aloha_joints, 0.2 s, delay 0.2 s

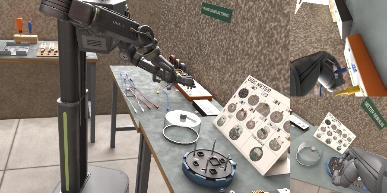R joints 22 111 -33 135 74 -37 39, 396 -343 352, 0 0 -100, 98 17 0, 12, tips 14 22 91, 14 57 92, 5 37 62, -8 34 55, -18 33 50. L joints 1 32 -17 79 -59 -23 35, 547 412 73, 53 70 -48, -84 51 -19, 3, tips 14 -26 91, 17 -45 92, 5 -38 52, -8 -36 47, -19 -35 43. Torso joints 866. Base. Camera 454 -1341 731, -11 91 -40, 98 16 8
[0.018, 0.563, -0.294, 1.372, -1.023, -0.393, 0.615, 0.03, 0.014, -0.026, 0.091, 0.017, -0.045, 0.092, 0.005, -0.038, 0.052, -0.008, -0.036, 0.047, -0.019, -0.035, 0.043, 0.385, 1.943, -0.568, 2.364, 1.291, -0.654, 0.682, 0.15, 0.014, 0.022, 0.091, 0.014, 0.057, 0.092, 0.005, 0.037, 0.062, -0.008, 0.034, 0.055, -0.018, 0.033, 0.050, 0.866, 0.000, 0.000, 0.000]

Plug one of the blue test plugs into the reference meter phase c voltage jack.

[0.022, 0.537, -0.278, 1.336, -1.090, -0.370, 0.658, 0.00, 0.016, -0.035, 0.087, 0.017, -0.037, 0.087, 0.005, -0.038, 0.052, -0.008, -0.036, 0.046, -0.018, -0.035, 0.043, 0.385, 1.943, -0.568, 2.364, 1.292, -0.655, 0.681, 0.15, 0.014, 0.021, 0.091, 0.015, 0.057, 0.092, 0.005, 0.037, 0.062, -0.008, 0.033, 0.055, -0.018, 0.033, 0.050, 0.866, 0.000, 0.000, 0.000]
